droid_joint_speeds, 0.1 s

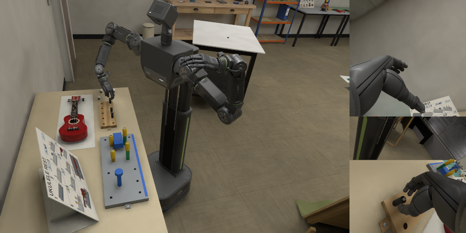R joints 60 101 -112 117 124 -40 -109, 208 -362 890, 0 0 -100, 1 100 0, 28, tips 13 20 104, 20 60 105, 5 60 105, -9 34 55, -18 33 50. L joints -1 63 74 120 115 -74 19, 311 382 1432, 56 -63 -53, -66 4 -75, 81, tips 13 10 103, 18 -89 104, 3 -90 105, -11 -90 102, -24 -88 86. Torso joints 823. Base. Camera 1039 948 1844, -62 -52 -58, -69 72 9

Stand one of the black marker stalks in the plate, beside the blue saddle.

[-0.04, -0.17, -0.11, -0.16, 0.15, 0.13, -0.18, 0.66, -0.005, -0.023, 0.001, -0.001, 0.010, 0.003, 0.000, 0.002, 0.010, 0.000, 0.000, 0.000, 0.000, 0.000, 0.000, 0.00, 0.00, 0.00, 0.00, 0.00, 0.00, 0.00, 0.00, 0.000, 0.000, 0.000, 0.000, 0.000, 0.000, 0.000, 0.000, 0.000, 0.000, 0.000, 0.000, 0.000, 0.000, 0.000, 0.000, 0.000, 0.000, 0.00]
